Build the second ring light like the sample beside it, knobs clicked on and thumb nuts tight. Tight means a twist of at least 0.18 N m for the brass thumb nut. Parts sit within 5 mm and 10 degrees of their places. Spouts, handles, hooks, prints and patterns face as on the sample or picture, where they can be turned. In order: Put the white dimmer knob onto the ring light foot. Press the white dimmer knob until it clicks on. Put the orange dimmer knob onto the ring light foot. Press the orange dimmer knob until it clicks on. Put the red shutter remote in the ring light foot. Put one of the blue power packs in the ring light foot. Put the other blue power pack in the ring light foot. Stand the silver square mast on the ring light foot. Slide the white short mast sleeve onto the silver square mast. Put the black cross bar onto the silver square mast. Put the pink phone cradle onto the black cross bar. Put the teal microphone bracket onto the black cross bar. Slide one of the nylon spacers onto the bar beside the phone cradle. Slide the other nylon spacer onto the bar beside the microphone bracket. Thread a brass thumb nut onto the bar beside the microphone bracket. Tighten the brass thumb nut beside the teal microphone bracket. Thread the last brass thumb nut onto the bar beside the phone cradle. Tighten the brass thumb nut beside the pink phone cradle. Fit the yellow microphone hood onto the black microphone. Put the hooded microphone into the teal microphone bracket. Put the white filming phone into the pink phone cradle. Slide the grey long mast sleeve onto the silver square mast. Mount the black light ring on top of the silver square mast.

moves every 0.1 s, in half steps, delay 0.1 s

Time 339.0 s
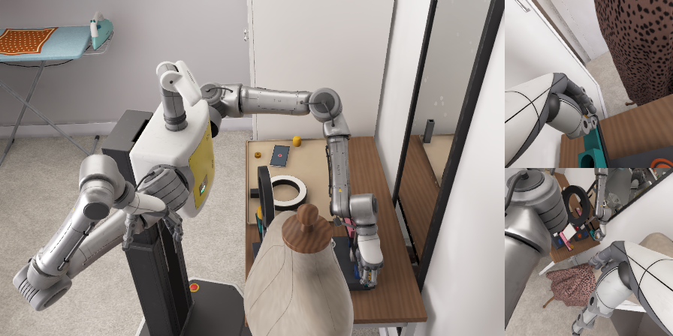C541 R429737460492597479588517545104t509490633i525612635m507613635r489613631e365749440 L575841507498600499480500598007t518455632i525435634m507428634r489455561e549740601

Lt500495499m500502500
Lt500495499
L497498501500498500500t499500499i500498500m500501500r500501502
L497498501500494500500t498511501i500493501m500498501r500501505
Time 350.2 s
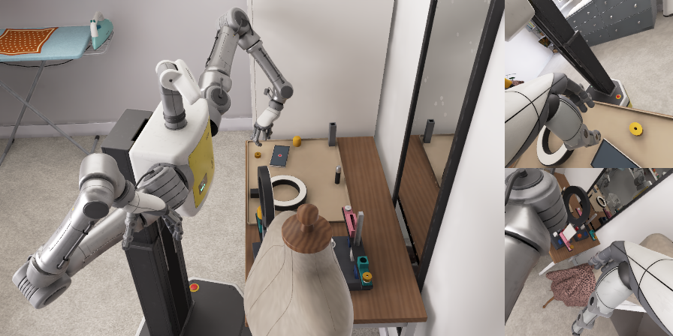C541 R429737461492597479588517545104t509490633i525612635m507613635r489613631e365749440 L496849696500600499569501573043t514479634i526419635m507419635r489457571e474725715

L478568543503502499500
L486550527
L491532514503502499500
L496514505
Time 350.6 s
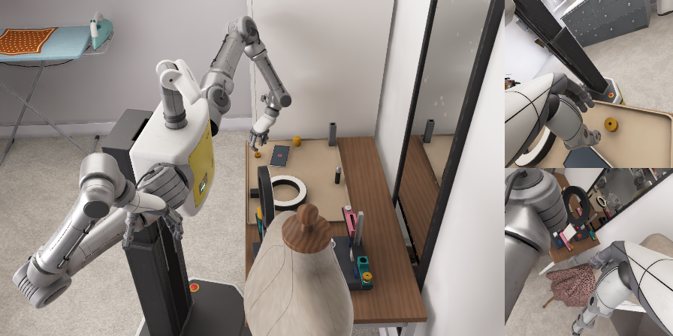C541 R429737461492597479588517545104t509490633i525612635m507613635r489613631e365749440 L493861703500600500569500572043t514479634i526419635m507419635r489457571e480731715

hold
L498498499500500500500
hold
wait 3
L501500496
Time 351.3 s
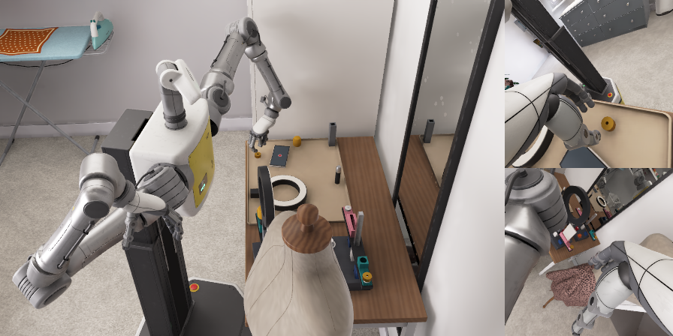C541 R429737461492597479588517545104t509490633i525612635m507613635r489613631e365749440 L493861703500600500570500572043t514479634i526419635m507419635r489457571e480732715

hold
hold
hold
L496506501
L492516504
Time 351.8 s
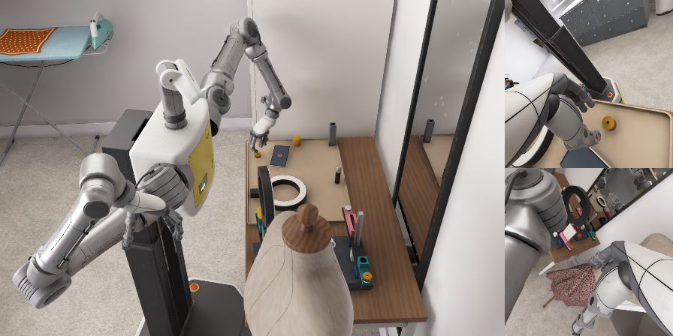C541 R429737461492597479588517545104t509490633i525612635m507613635r489613631e365749440 L493861703500600500570500572043t514479634i526419635m507419635r489457571e481732715

L488530509e522520497
L488538511e529526495
L491540507500502500500
L494536504
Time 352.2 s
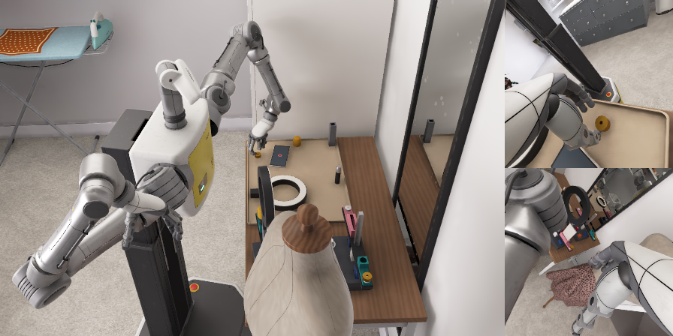C541 R429737461492597479588517545104t509490633i525612635m507613635r489613631e365749440 L491868705500600500570500572043t514479634i526419635m507419635r489457571e486737714

L497528501500500500500
L498520499
L498512499
hold
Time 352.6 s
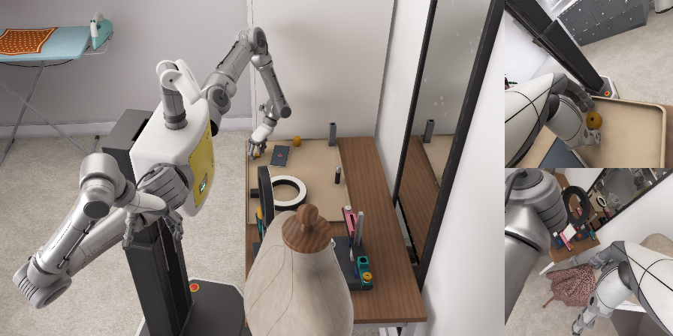C541 R429737461492597479588517545104t509490633i525612635m507613635r489613631e365749440 L491874705500600500570501572043t514479634i526419635m507419635r489457571e488742714

hold
Lt500499500i500502500m500501500
L498498499t501495500i500505500m500505500
hold
Li500505500m500505500
Lt500497500i500505500m500505500
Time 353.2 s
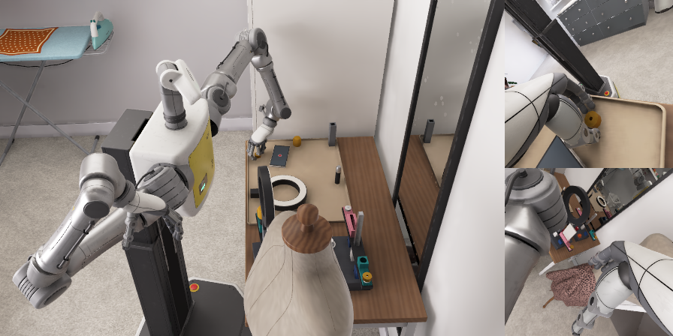C541 R429737461492597479588517545104t509490633i525612635m507613635r489613631e365749440 L491874705500600500570500572034t514475634i526424635m507424635r489457571e488742714

Li500505500m500505500
Lt500497500i500505500m500505500
Lt500497500i500505500m500505500
Lt500497500i500505500m500505500
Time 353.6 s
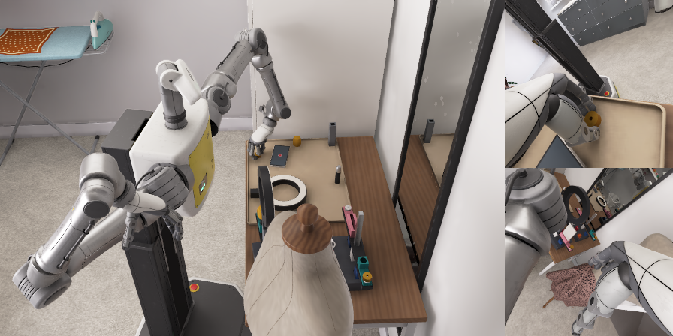C541 R429737461492597479588517545104t509490633i525612635m507613635r489613631e365749440 L491874705500600500570500572026t515472634i526430636m507430635r489457571e488742714

Lt500501500i499500500m500502500
Lt500495499i499502499m500501499
Lt501490498i499504498m500503498r500500497
L498498499t501486497i499506498m500505498
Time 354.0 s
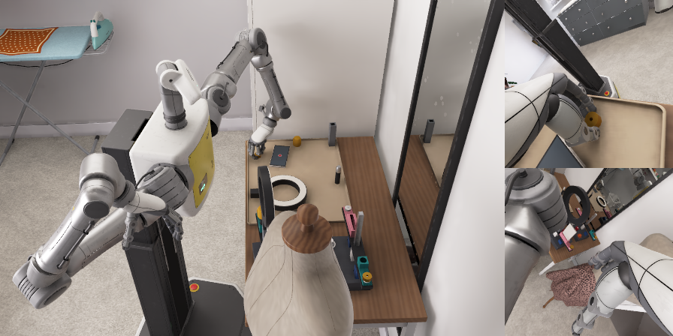C541 R429737461492597479588517545104t509490633i525612635m507613635r489613631e365749440 L491874705500600500570500572024t515472634i526432635m507432635r489457571e488742714

L498488499t501487497i499506498r500500497
L501476498t501488497i499507498m500506498r500500497
L506462489t501488497r500500497
L512454477t501488497r500500497
